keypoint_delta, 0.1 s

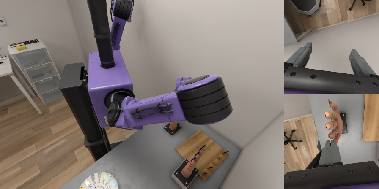R 202 571 534, 1 97 25, 65 18 -74, 1. L -103 218 1080, 0 100 0, -28 0 96, 94. Base. Camera 816, 1 66 75, 100 -1 0

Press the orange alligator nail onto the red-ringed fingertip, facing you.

R499507500503500496497499503 L500500500 B500500500
